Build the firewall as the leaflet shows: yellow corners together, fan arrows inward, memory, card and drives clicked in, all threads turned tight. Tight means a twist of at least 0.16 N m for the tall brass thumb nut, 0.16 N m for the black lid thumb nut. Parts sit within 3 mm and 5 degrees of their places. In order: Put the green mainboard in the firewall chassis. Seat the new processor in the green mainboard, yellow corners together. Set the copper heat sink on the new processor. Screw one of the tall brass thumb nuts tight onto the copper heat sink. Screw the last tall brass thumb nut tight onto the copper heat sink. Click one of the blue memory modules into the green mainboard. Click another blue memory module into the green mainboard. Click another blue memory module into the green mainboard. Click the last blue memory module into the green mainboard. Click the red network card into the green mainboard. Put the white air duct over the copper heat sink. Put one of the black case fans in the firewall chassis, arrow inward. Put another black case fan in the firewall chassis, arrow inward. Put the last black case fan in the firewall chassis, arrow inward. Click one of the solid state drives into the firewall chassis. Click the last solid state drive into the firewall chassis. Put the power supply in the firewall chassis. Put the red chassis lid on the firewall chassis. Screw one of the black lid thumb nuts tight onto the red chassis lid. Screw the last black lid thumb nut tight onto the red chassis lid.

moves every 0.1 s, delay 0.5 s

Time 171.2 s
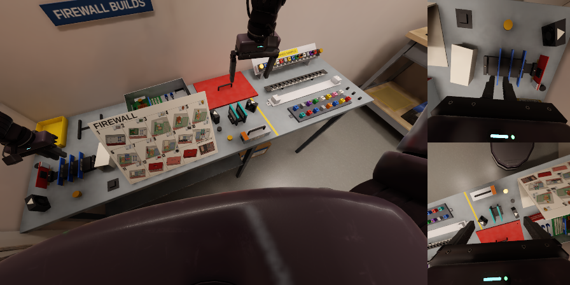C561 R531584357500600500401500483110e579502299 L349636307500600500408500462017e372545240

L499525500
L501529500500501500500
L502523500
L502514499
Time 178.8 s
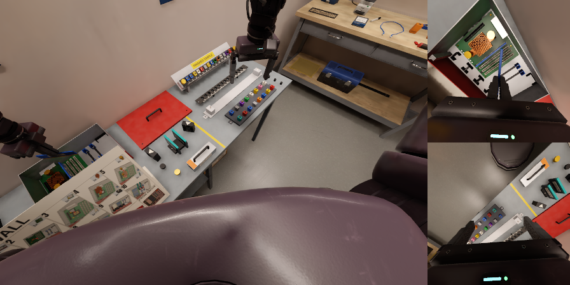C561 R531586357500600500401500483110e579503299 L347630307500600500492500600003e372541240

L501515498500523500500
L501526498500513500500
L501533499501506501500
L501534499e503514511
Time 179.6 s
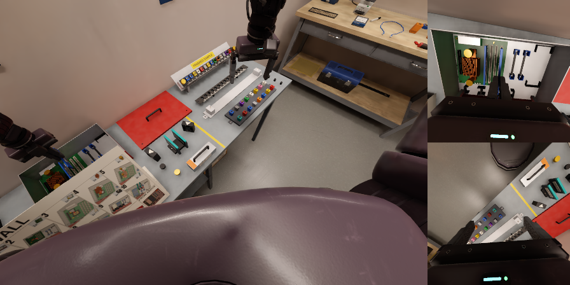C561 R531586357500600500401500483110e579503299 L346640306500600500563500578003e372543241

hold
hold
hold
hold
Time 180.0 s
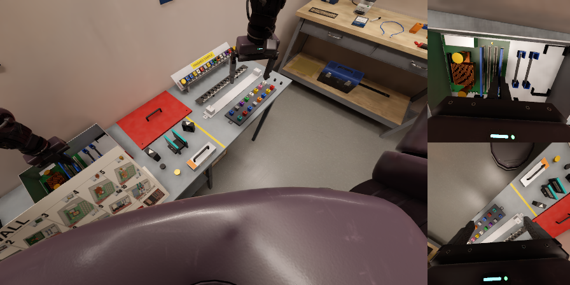C561 R531586357500600500401500483110e579503299 L346652306500600500563500577003e373548244

hold
hold
L501498500
hold
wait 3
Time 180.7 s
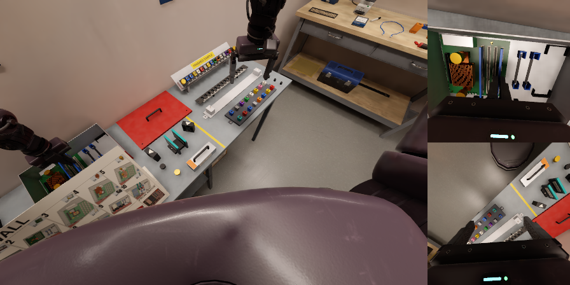C561 R531586357500600500401500483110e579503299 L346652306500600500563500578003e373548244

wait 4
L503501499
L504503498
L504505499
L502506499
L501506499
L501506499
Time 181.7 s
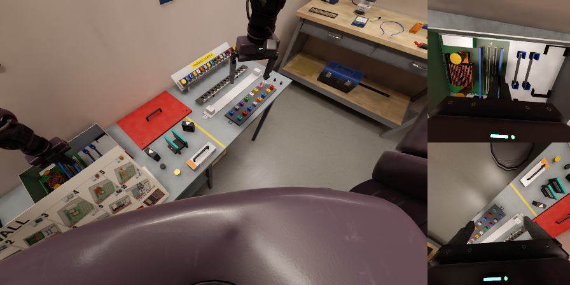C561 R531586357500600500401500483110e579503299 L346653306500600500563500578003e373549245

hold
hold
hold
hold
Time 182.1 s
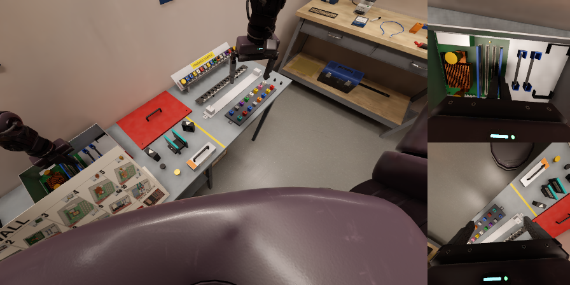C561 R531586357500600500401500483110e579503299 L347656306500600500563500578003e373550245

L501506497
L500512496
L499517494
L499522493
L499523493
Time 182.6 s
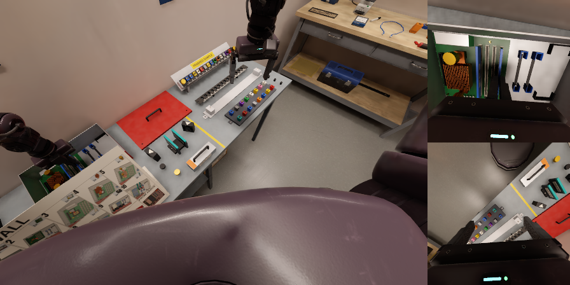C561 R531586357500600500401500483110e578503299 L347656306500600500563500578003e373550246

L499520493
L500512495
L500505496
L501499498
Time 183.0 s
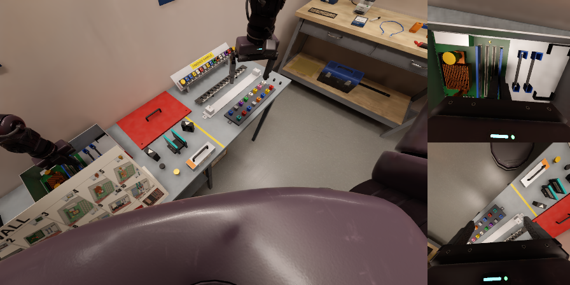C561 R531586358500600500401500483110e576503300 L345657307499600502563499578004e371551247

L501495499
hold
hold
hold
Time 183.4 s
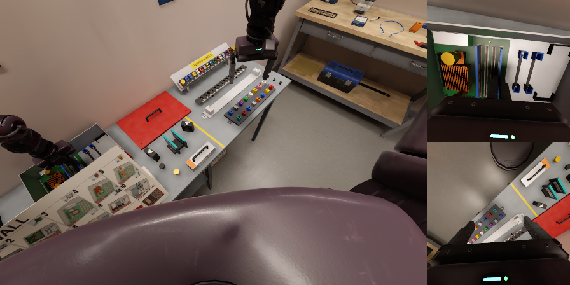C561 R531586358500600500401500483110e577503300 L346657307499600501563500578003e372551246

hold
L501495500500500500510
hold
hold
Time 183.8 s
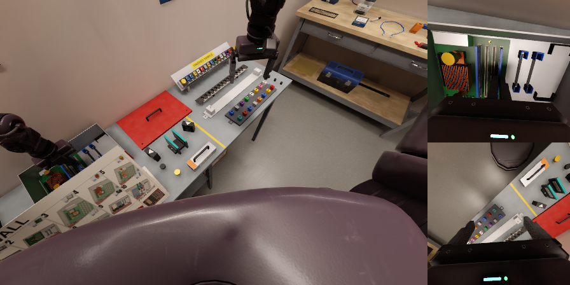C561 R531585357500600500401500483110e579502299 L347657306500600500563500578003e373550245

hold
L501496499
hold
L501498498
L501492499
L501484499
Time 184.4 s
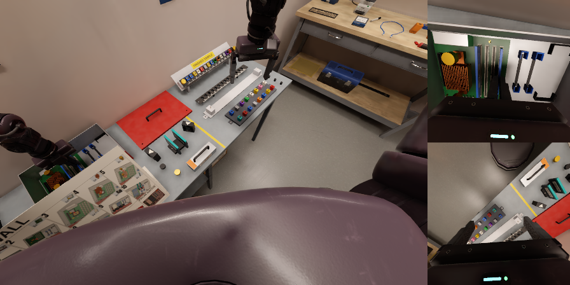C561 R531585357500600500401500483110e579503298 L347657306500600500563500578009e373550245

L502474498
L502468498
L502469499
L501473499
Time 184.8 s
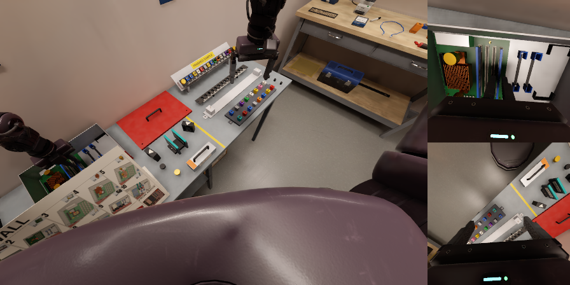C561 R531586357500600500401500483110e579503299 L347655306500600500563500578013e373550245

L501481499
L501489499
L501494499
hold
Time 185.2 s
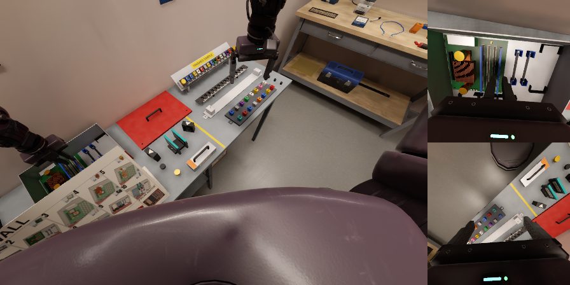C561 R531585357500600500401500483110e579503299 L347644306500600500563500578013e372546241

hold
hold
B498501503
B492504514
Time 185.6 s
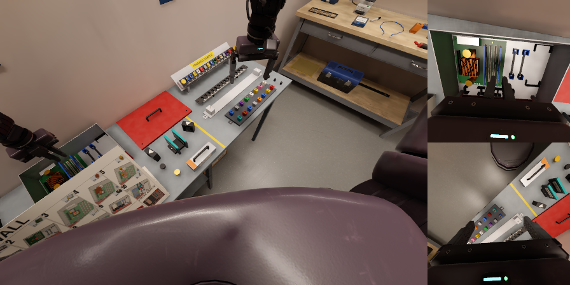C561 R531586357500600500401500483110e579503299 L347637306500600500563500578013e372545240

B484509530
B476514545
B469517557
B464519565
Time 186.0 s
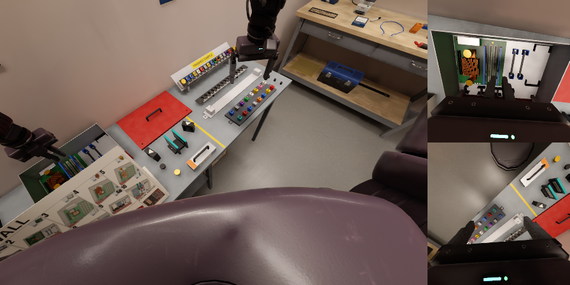C561 R531586357500600500401500483110e579503298 L347637306500600500563500578013e371545239

B461520569
B462520569
B464518565
B468516558
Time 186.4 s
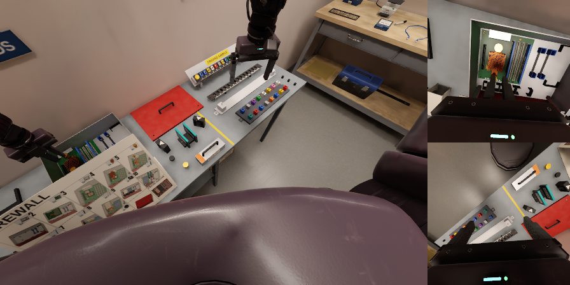C561 R531586356500600500401500483110e579502297 L346637305500600500563500578013e371545237

B474513548
B482510535
B490506519
hold
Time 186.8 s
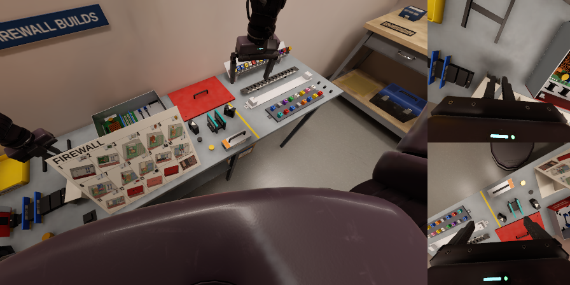C561 R532585357500600500401500483110e580503299 L347637306500600500563500578013e373545240

hold
hold
hold
hold
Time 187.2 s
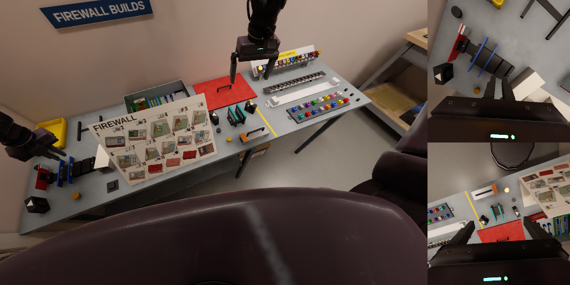C561 R532585358500600500401500483110e579503301 L347637307500600501563499578013e373545242

hold
hold
hold
hold
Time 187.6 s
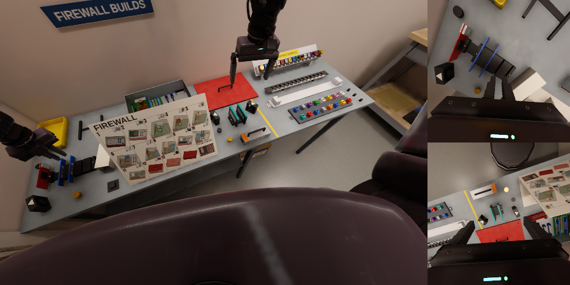C561 R531586357500600500401500483110e578503298 L347637306500600500563500577013e371545239

R502500499 L498499498500507500504
R501499498 L492499494500516500500
L487500492500524500500
L485502492500529500500
